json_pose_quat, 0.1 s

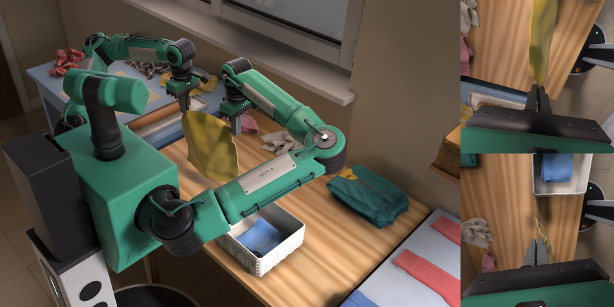R 475 -27 284, 0 0 -100, -99 -13 0, 3. L 435 185 284, 0 0 -100, -99 -12 0, 4. Base. Camera -335 -861 1114, 54 57 -62, 73 -69 0
{"right": {"position": [0.475, -0.027, 0.284], "rotation": [0.001, -0.752, 0.659, 0.000], "gripper": 0.003}, "left": {"position": [0.435, 0.185, 0.284], "rotation": [0.001, -0.749, 0.663, 0.002], "gripper": 0.004}, "base": [0.000, 0.000, 0.000]}

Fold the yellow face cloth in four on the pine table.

{"right": {"position": [0.443, -0.030, 0.287], "rotation": [-0.003, -0.722, 0.692, 0.004], "gripper": 0.004}, "left": {"position": [0.426, 0.187, 0.287], "rotation": [0.000, -0.716, 0.698, 0.002], "gripper": 0.000}}
